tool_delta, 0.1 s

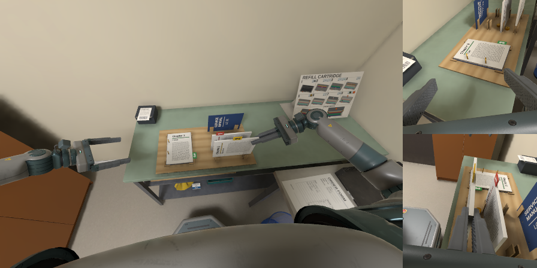R 250 560 379, -86 50 -8, -10 0 100, 8. L -370 572 338, 69 53 50, 59 0 -81, 128. Base. Head -8 53. Camera 738, 0 80 60, 100 0 0

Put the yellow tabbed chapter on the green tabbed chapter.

R555499513494511511492 L500500500 B500500500
